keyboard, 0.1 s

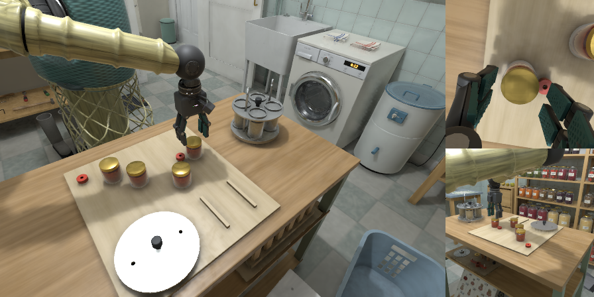R -81 467 612, 0 100 0, -83 0 -56, 66. Base. Camera 565, 2 65 76, 100 -3 0

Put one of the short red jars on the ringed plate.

> f9
